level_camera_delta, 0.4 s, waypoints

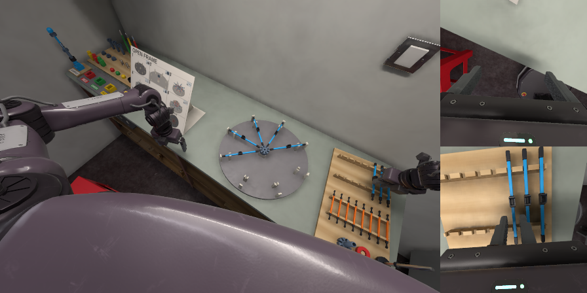R 648 655 210, 12 97 22, 87 0 -49, 20. L -221 656 387, 0 100 0, 96 0 -26, 110. Base. Camera 1484, 0 86 51, 100 0 0

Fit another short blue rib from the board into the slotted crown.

R501529500501499500500 L500500500500500500500
